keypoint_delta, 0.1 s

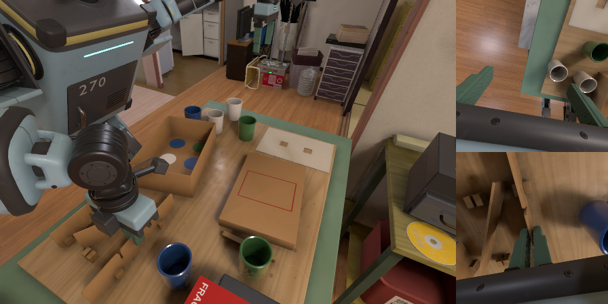R -166 420 236, 0 100 0, 89 0 -45, 7. L 127 211 834, 0 100 0, -44 0 -90, 110. Base. Camera 477, 2 64 77, 100 -4 0

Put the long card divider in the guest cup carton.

R500500500506500497494500503 B500500500
